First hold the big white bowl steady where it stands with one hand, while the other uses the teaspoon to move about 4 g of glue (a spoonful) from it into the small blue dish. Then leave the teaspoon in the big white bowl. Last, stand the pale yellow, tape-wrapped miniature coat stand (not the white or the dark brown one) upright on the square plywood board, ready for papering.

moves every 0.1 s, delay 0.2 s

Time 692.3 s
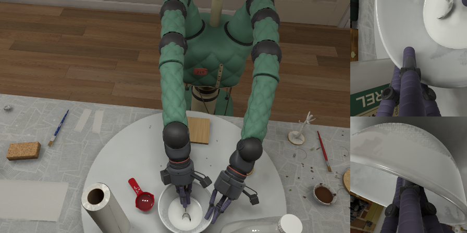C553 R510725331513585448512550586008e499664450 L530722318455561435454547575011e580664441

R500499503
R500500504
R499500505
hold
hold
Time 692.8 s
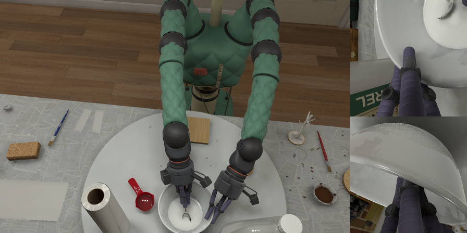C553 R510725331513585448512551585008e499664450 L530722318455561435454547575011e580664441

R500499504
hold
hold
hold
R500499501493500499500
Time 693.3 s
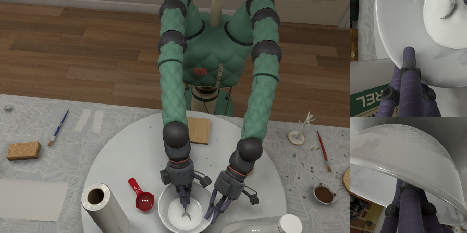C553 R510725332513584448512551585008e499662451 L530722318455561435454547575011e580663441

R500498498485499499500e485475509
R500494496479498499500
R500489495476496499500
R501487496479493500500
R500487498484491500500
